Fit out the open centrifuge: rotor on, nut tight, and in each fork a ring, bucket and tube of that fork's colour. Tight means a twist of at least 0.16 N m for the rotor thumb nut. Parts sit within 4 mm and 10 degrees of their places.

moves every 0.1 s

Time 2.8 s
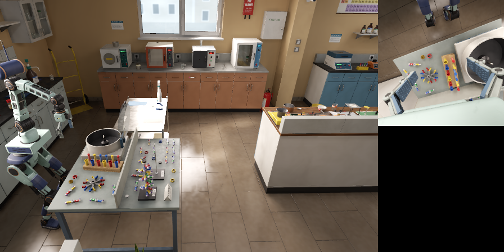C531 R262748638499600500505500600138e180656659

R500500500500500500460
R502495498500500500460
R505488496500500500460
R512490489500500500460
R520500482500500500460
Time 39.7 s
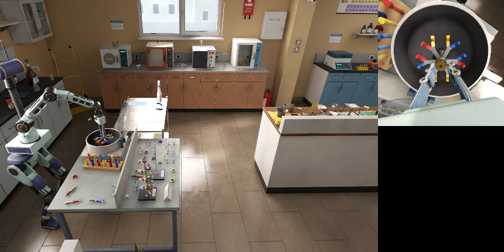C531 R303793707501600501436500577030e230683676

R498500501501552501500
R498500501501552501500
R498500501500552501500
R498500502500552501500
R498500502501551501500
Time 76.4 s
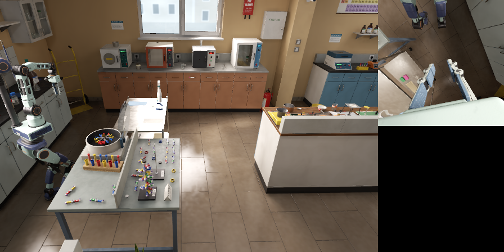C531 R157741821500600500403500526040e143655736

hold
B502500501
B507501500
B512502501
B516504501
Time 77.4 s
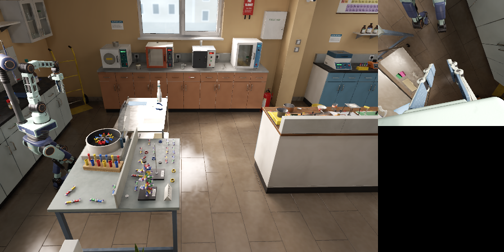C531 R159741838500600500403500524040e147655752

B542509504
B545510504
B549511504
B551511504
B556512505
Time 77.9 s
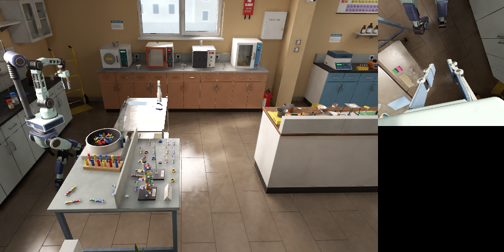C531 R164741863500600500403500522040e154655777

B558512505
B562513505
B563514506
B566515506
B567515506
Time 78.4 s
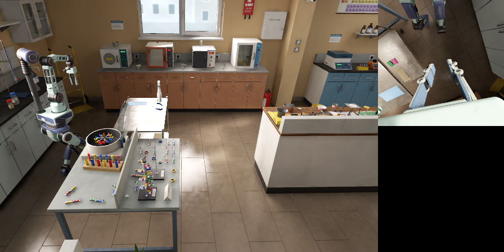C531 R170741897500600500402500520040e161655811

B569515506
B571515506
B572515506
B573516506
B573516507
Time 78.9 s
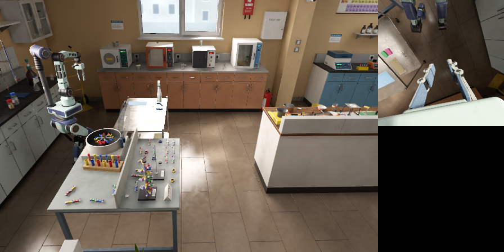C531 R177741936500600500402500518040e170655849

B574516507
B574516506
B574516506
B574516507
B571516507
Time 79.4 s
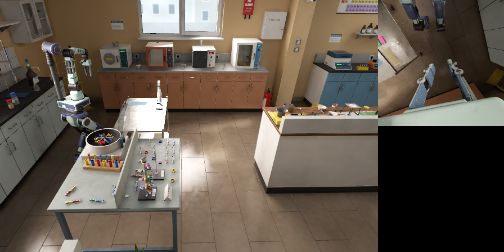C531 R182741976500600500401500516040e177655890

B571516506
B570515506
B568515506
B565514506
B563514505
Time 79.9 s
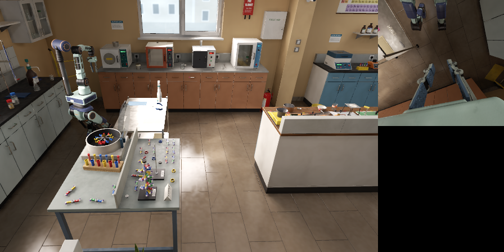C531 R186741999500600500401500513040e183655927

B562513505
B558512505
B555512505
B552512505
B548511504
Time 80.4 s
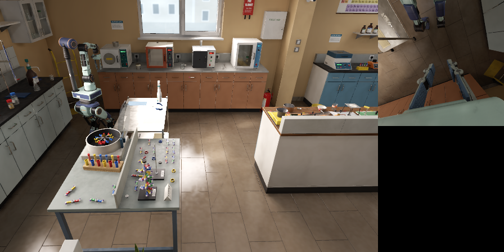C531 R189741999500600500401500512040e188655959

B546510504
B542509504
B538508503
B533507503
B529506502
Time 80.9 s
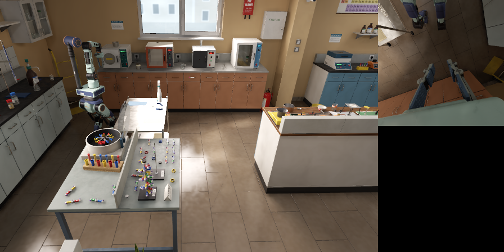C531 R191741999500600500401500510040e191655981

B525505502
B520504502
B515503502
B511502501
B507502500
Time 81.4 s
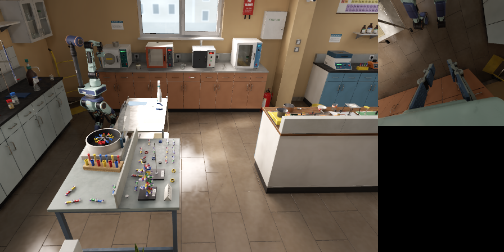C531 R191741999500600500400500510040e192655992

hold
hold
hold
hold
hold
hold
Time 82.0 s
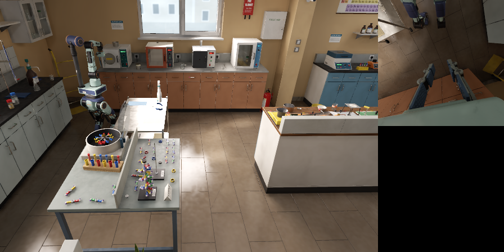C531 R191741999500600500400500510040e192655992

B502500498
B505500496
B509501494
B513501491
B516501488
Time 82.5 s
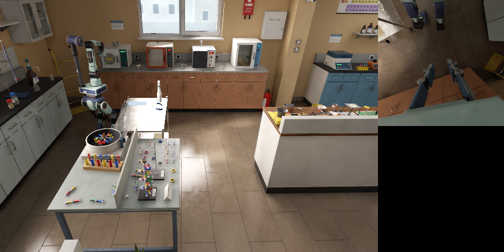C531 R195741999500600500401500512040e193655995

B519500486
B523501484
B526501481
B529501478
B532501476
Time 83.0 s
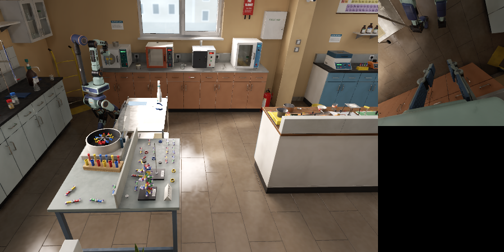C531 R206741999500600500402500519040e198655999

B535501474
B539501472
B542501470
B544501467
B547501465
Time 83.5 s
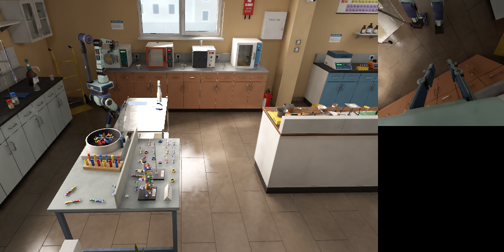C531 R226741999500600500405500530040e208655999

B550501463
B553501462
B554501460
B557501458
B559501456
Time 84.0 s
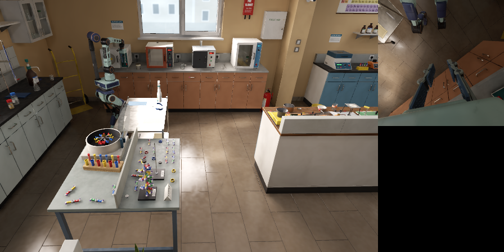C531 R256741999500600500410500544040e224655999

B561501455
B564501453
B566501452
B567501451
B568500450
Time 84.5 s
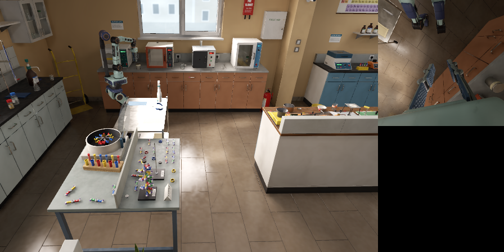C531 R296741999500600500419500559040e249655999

B569500449
B572500447
B573501446
B573501446
B574501446
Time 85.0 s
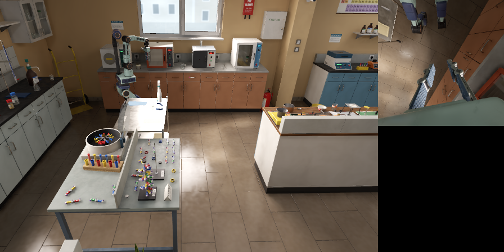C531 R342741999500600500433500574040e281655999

B577500444
B576500444
B577500443
B577500443
B576500444
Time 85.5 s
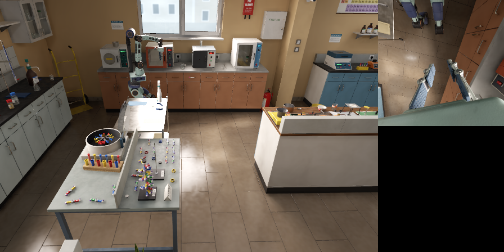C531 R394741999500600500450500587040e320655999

B577500443
B576501444
B576501444
B576500444
B575500445
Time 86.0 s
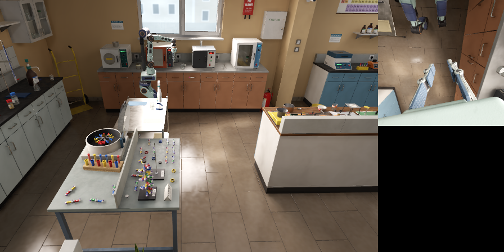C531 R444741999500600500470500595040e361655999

B574500446
B575500445
B572501447
B571501448
B569501449
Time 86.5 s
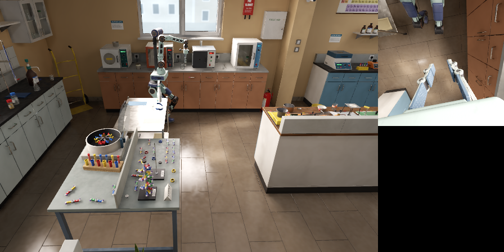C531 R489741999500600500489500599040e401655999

B569500449
B567500451
B565501452
B563501453
B561501455
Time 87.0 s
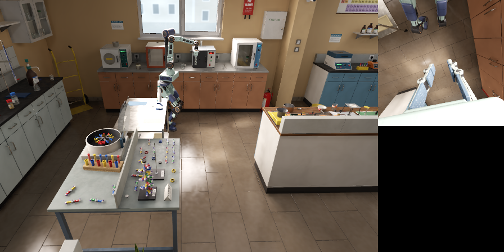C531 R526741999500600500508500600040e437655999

B559501457
B558501458
B555501459
B552501461
B550501463
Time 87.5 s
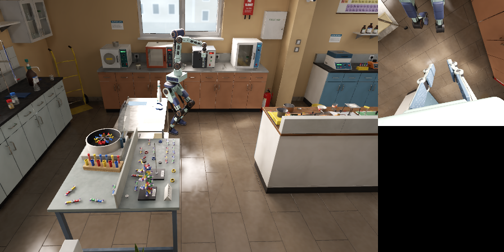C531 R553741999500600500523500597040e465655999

B547501466
B544501468
B540501470
B538501472
B536501474
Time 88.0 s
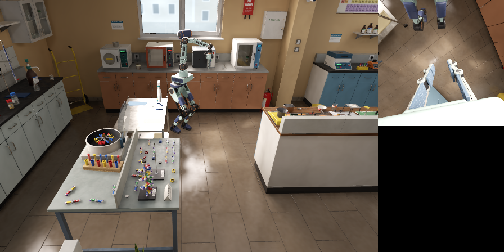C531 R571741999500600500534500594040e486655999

B532501476
B529501478
B525501481
B523501484
B519501486
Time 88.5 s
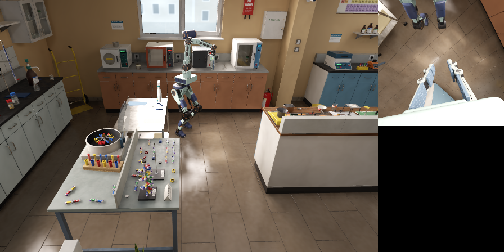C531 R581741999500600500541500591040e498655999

B516501488
B512501491
B509501494
B506500496
hold
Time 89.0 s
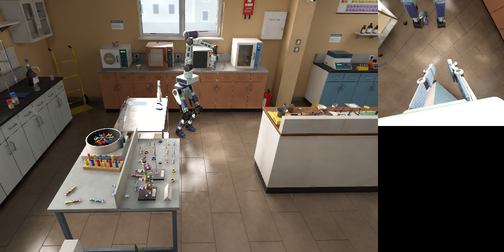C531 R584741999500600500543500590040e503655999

hold
hold
hold
hold
hold
B502500499
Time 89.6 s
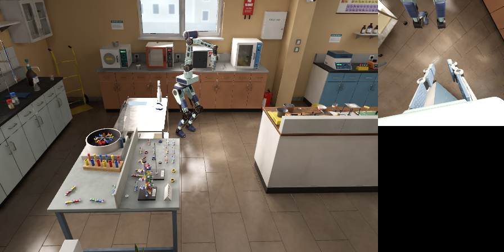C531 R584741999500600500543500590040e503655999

B505500498
B509500496
B512500494
B516500492
B519500491
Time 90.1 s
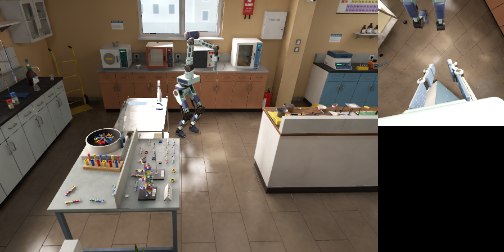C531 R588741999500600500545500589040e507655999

B523500489
B526500488
B530499486
B533499484
B536499483
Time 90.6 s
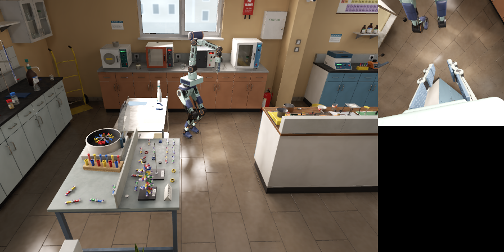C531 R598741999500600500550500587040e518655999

B538500481
B542500480
B546499478
B549499477
B551499475
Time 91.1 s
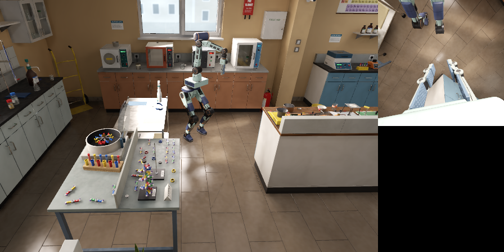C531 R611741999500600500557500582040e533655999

B553499474
B555498473
B558498472
B561498471
B562499471
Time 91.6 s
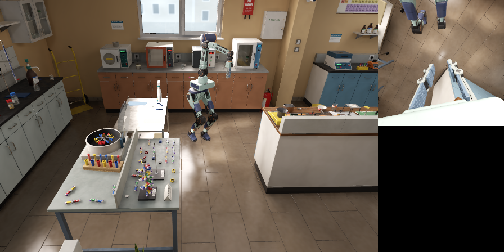C531 R625741969500600500565500576040e552655999

B565499469
B567498468
B569498467
B570498466
B572498465
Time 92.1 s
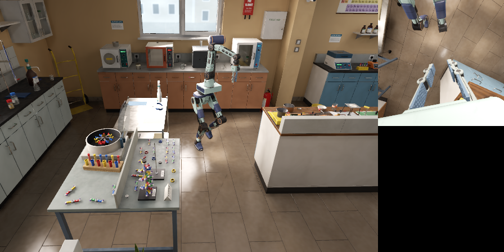C531 R637741929500600500574500567040e571655990

B572498466
B574497465
B575497464
B576497464
B576498463
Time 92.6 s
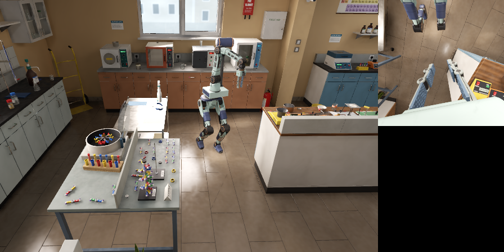C531 R645741883500600500582500557040e587655953

B577498463
B577498463
B576497464
B577497463
B577497463
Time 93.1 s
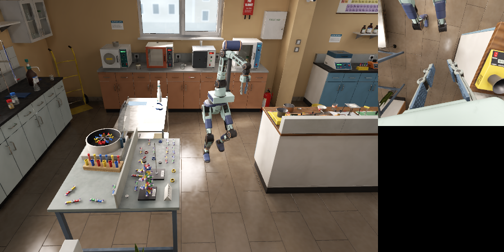C531 R646741835500600500589500545040e599655912

B576498463
B576498463
B575498464
B574497465
B573497465
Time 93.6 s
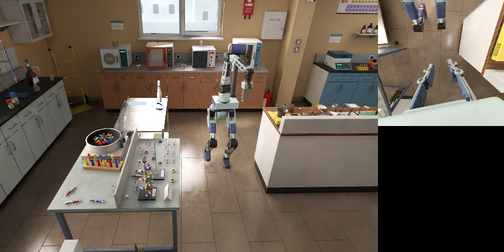C531 R641741789500600500595500532040e604655871

B572498465
B571498466
B568498468
B567498468
B566498468
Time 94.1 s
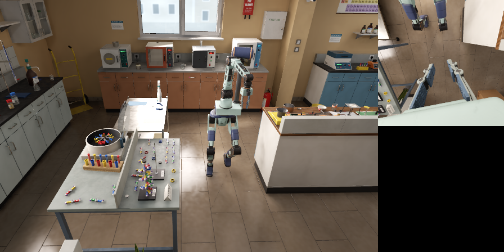C531 R630741747500600500598500520040e604655833

B564498469
B562499470
B560499471
B557499473
B554499474
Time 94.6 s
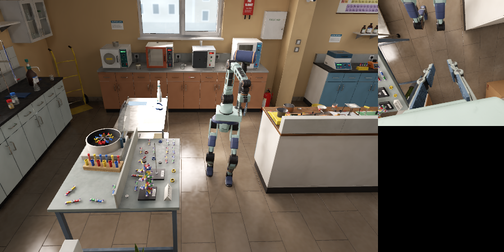C531 R617741712500600500600500510040e600655800

B552499475
B548499477
B547499478
B544499479
B541499480
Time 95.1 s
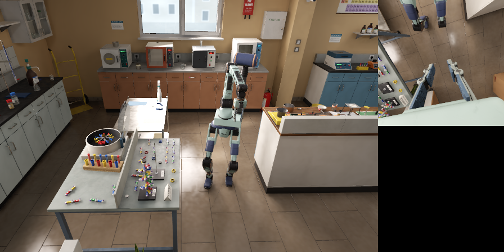C531 R604741686500600500600500501040e595655774

B537499482
B534500484
B531500485
B527500487
B524499489
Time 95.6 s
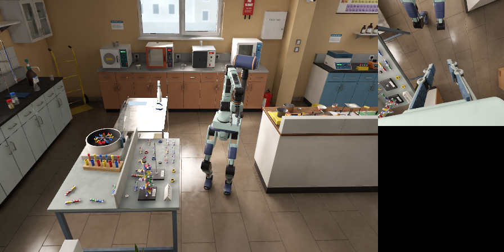C531 R594741669500600500600500495040e590655757

B521500490
B517500491
B514500493
B510500495
B507500497
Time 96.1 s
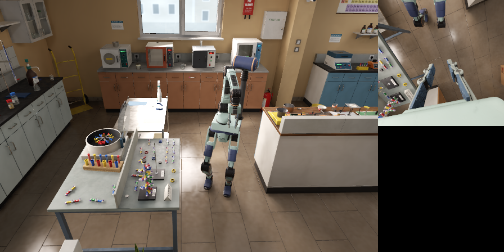C531 R589741662500600500600500493040e587655749

hold
hold
hold
hold
hold
B501500499
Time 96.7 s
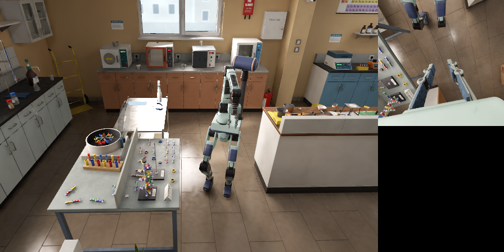C531 R589741661500600500600500493040e587655748

B503502494
B507504486
B512506477
B517507469
B521509461
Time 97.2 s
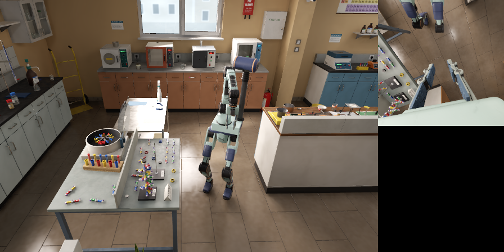C531 R583741656500600500599500486040e586655743

B525511453
B529513446
B533514440
B536515435
B538516431
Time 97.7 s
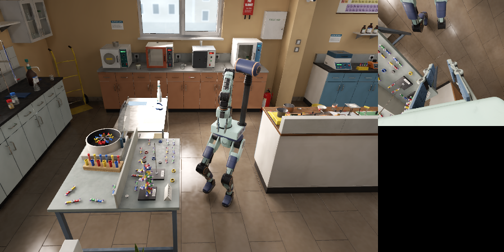C531 R562741642500600500594500466040e583655726

B540517425
B542517422
B543518420
B545518418
B545518418
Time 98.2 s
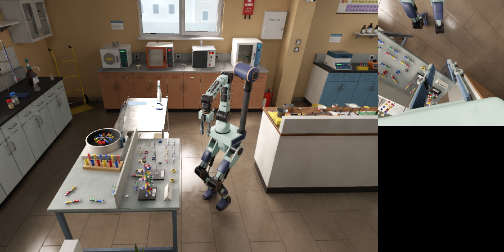C531 R529741630500600500580500440040e573655704

B545518418
B544518418
B543518420
B542517423
B540516426
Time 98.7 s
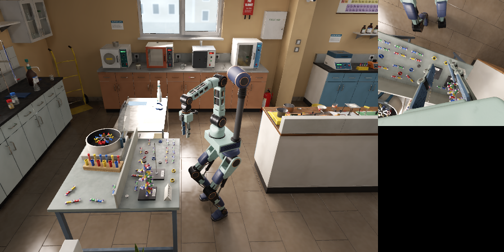C531 R492741628500600500558500419040e557655686

B537515431
B535515436
B532514441
B528512449
B523510456
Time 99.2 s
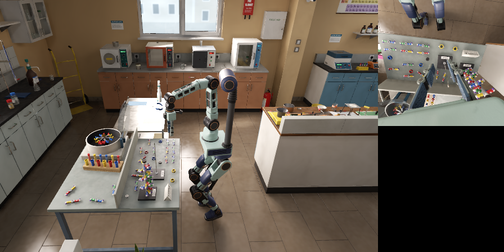C531 R464741635500600500538500408040e541655675

B520509462
B516508470
B512506478
B507503487
hold
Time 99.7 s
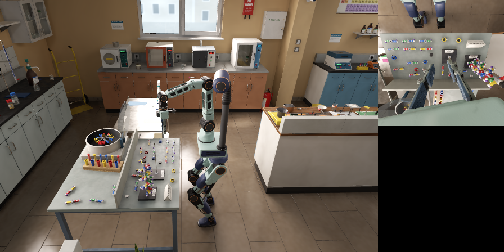C531 R453741639500600500528500404040e533655672

hold
hold
hold
hold
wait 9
R504491499500498500506e502500507
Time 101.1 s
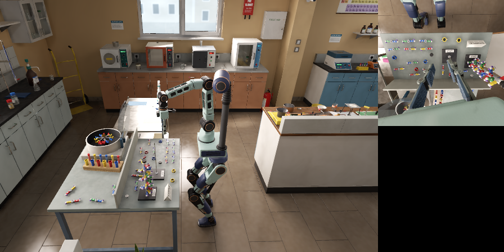C531 R453741640500600500528500404040e533655672

R508485498500497500500e505500511
R518491495500494500500e509499516
R525505494500492500500
R523530494500489500500
R515548496500488500500
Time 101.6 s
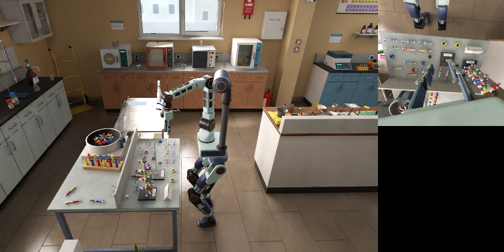C531 R461744638499600500539500408046e537655678

R509558496500485499500
R508561496500483500500
R508563497500482500500
R508562497500482500500
R507563496500481500500
